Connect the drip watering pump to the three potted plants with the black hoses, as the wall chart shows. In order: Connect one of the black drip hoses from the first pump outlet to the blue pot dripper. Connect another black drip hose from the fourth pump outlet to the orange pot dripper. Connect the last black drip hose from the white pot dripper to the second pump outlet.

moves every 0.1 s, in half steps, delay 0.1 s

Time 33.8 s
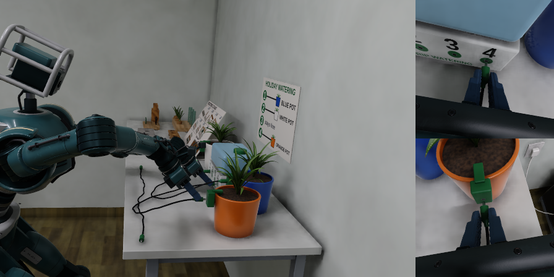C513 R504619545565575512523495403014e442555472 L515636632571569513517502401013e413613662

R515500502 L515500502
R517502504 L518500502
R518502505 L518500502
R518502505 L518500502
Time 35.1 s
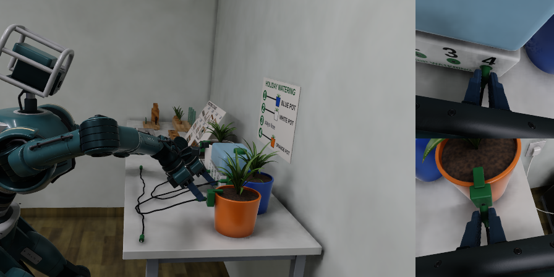C513 R506619546565575512523496403013e443556473 L518636632571569514517502401013e414612661

L497500497501500501517
hold
hold
hold
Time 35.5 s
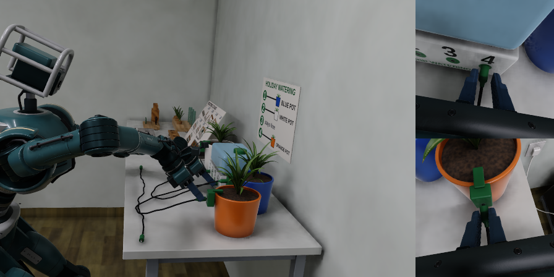C513 R506619546565575512523496403013e443556473 L517636632571569514517503401027e414612661

hold
hold
R503496500516500499500 L475474493499502501500e491488519
R503496500531500501500 L450446481497502500500
R503496500538500503500 L445430458494506500500
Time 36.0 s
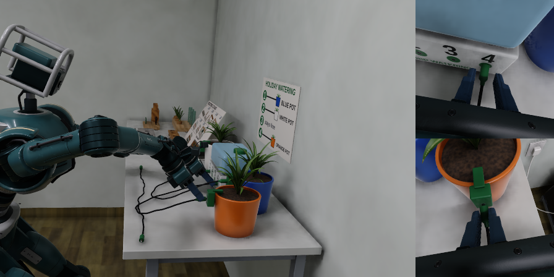C513 R506619546565575514523499403013e442557472 L515634632570570514516503401030e414611662

R503496500539500504500 L455430436491510502510
R503496500538500506500e481526455 L467432416488514505500
R503496500538500506500 L474436404487516504500
R504496502538502503500 L480440401486516505500
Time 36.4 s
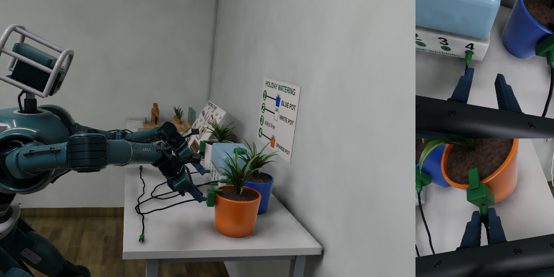C513 R506619546561571535523527406013e438563462 L505619619570571505510497401040e414607664

R503496500538502503500 L484444400486516505500
R503494500538500503500 L490446398483518505500
R504494499539500504500 L490448398483518505500
R504494499539502504500 L492448396483518505500
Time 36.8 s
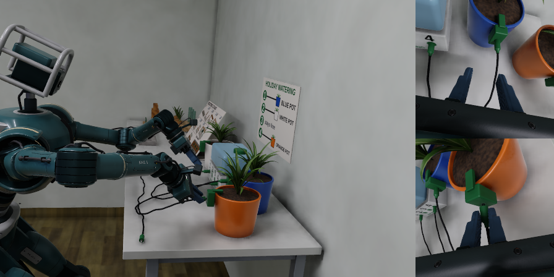C513 R506619546559561553521552417013e435570454 L502607598568573489499486401040e421602655

R504494499537502504500 L495450394484518504500
R504494499537502504500 L499456392484518504500
R504494499539502504500 L500462391484518504500
R504494499539502504500 L507476390483516505500
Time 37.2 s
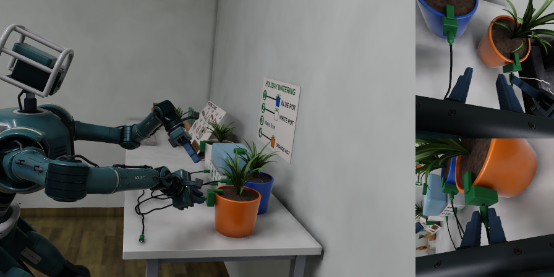C513 R506619546556547568518573434013e432576450 L501597575563573472487475404040e428596642

R506494497538500503500 L517494395484514504500
R506494497534500504500 L529522419490510501500
R506492497528502504500 L535542452
R506492497518502502500 L525534480
